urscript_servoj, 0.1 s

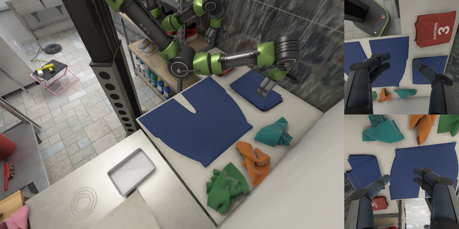R joints 12 35 77 31 -86 133, 704 -296 1177, 0 0 -100, -77 -64 0, 47, tips 0 -33 145, 12 32 147, -12 32 147. L joints -24 10 117 -32 -99 -139, 511 90 1177, 1 0 -100, 86 50 1, 48, tips 0 33 146, 12 -32 146, -12 -32 146. Torso joints 845. Base. Camera 326 -813 1710, -5 57 -82, 100 6 -2
servoj([0.2101, 0.6183, 1.3524, 0.5358, -1.5003, 2.3279]) # right
rq_move(159) # right
set_thumb([0.000, -0.033, 0.145]) # right
set_index([0.012, 0.032, 0.147]) # right
set_middle([-0.012, 0.032, 0.147]) # right
servoj([-0.4263, 0.1808, 2.0362, -0.5629, -1.7277, -2.4185]) # left
rq_move(159) # left
set_thumb([0.000, 0.033, 0.146]) # left
set_index([0.012, -0.032, 0.146]) # left
set_middle([-0.012, -0.032, 0.146]) # left
set_torso([0.845])
set_base([0.000, 0.000, 0.0000])

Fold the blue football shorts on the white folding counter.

servoj([0.2107, 0.6143, 1.3546, 0.5362, -1.4986, 2.3262]) # right
rq_move(158) # right
set_index([0.012, 0.033, 0.147]) # right
set_middle([-0.012, 0.033, 0.147]) # right
servoj([-0.4277, 0.1762, 2.0368, -0.5635, -1.7246, -2.4154]) # left
rq_move(158) # left
set_thumb([0.000, 0.033, 0.145]) # left
set_torso([0.840])
set_base([0.000, 0.000, -0.0001])
